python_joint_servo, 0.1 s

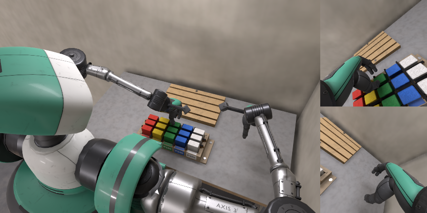R joints 95 91 -100 113 70 -49 28, 464 -404 150, -1 -1 -100, 100 2 -1, 69, tips 15 5 124, 24 89 126, 6 89 126, -10 41 66, -22 39 59. L joints 94 5 -107 96 55 -75 100, 439 -116 98, -6 -2 -100, -100 2 6, 26, tips 15 -27 125, 24 -67 125, 7 -67 125, -11 -43 56, -22 -42 51. Torso joints 322. Base. Camera -146 -391 882, 59 34 -73, 42 -90 -8
right.servo_j([1.659, 1.592, -1.744, 1.975, 1.219, -0.864, 0.491])
right.gripper.move(0.069)
right.move_thumb(0.015, 0.005, 0.124)
right.move_index(0.024, 0.089, 0.126)
right.move_middle(0.006, 0.089, 0.126)
right.move_ring(-0.010, 0.041, 0.066)
right.move_little(-0.022, 0.039, 0.059)
left.servo_j([1.647, 0.093, -1.860, 1.675, 0.954, -1.311, 1.743])
left.gripper.move(0.026)
left.move_thumb(0.015, -0.027, 0.125)
left.move_index(0.024, -0.067, 0.125)
left.move_middle(0.007, -0.067, 0.125)
left.move_ring(-0.011, -0.043, 0.056)
left.move_little(-0.022, -0.042, 0.051)
torso.move(0.322)
base.move(0.000, 0.000, 0.000)

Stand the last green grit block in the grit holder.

right.servo_j([1.658, 1.590, -1.746, 1.976, 1.215, -0.863, 0.495])
right.move_ring(-0.010, 0.040, 0.065)
right.move_little(-0.021, 0.039, 0.059)
left.servo_j([1.734, 0.200, -1.824, 1.782, 1.018, -1.338, 1.704])
left.gripper.move(0.042)
left.move_thumb(0.015, -0.016, 0.125)
left.move_index(0.024, -0.078, 0.125)
left.move_middle(0.007, -0.078, 0.125)
left.move_ring(-0.011, -0.042, 0.060)
left.move_little(-0.022, -0.041, 0.052)
